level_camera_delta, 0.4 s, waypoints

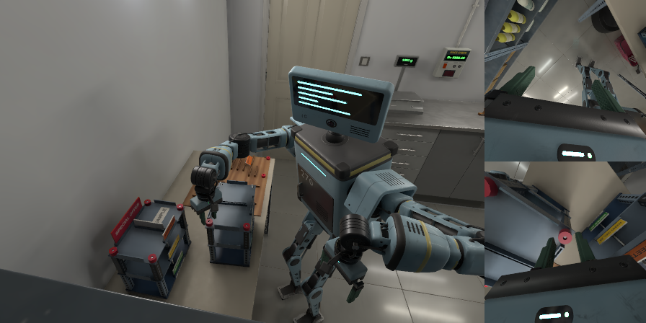R -134 752 682, 0 100 0, -76 0 -65, 39. L 276 714 410, 0 100 0, -37 0 93, 110. Base. Camera 1032, 0 58 82, 100 0 0

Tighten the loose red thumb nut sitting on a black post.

R500513500500467500500 L500500500 B500500500
